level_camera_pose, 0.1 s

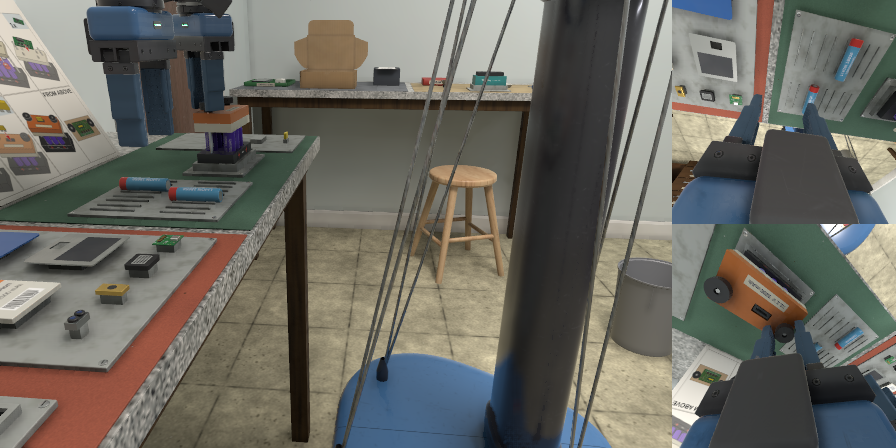R -196 91 783, 0 100 1, 69 1 -73, 30. L -209 95 559, 0 100 0, 9 0 100, 58. Base. Camera 1001, 0 35 94, 100 0 0
R451523446500600501569501427030 L448524390500600500509500600058 B500500500

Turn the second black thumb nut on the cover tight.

R451523446500600501583501444030
